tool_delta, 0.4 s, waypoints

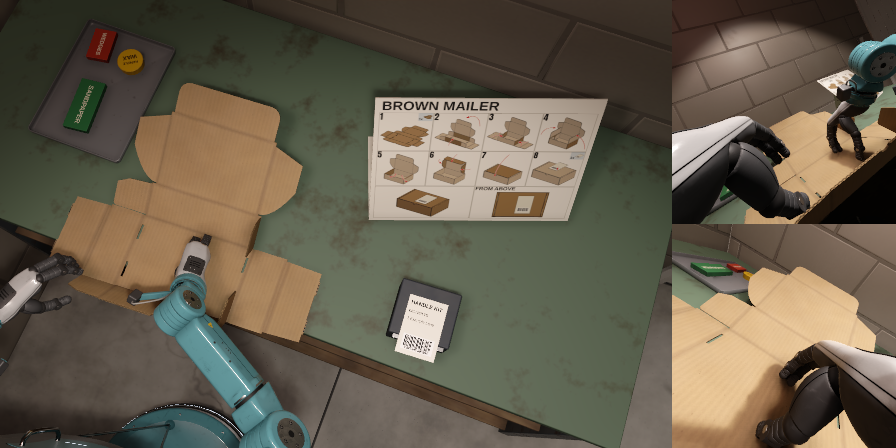R -289 1335 312, -22 97 11, 31 -3 95, 61, tips 16 9 124, 21 85 125, 4 84 124. L -496 1239 251, 56 78 27, -40 54 -74, 52, tips 15 -13 124, 21 -80 126, 4 -81 126. Base. Camera 2173, 0 96 29, 100 0 0

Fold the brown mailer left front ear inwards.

R496497514501499500503t499499501i500500500m499504501 L462518547508499481495t500498500i500501500m500503500 B500500500
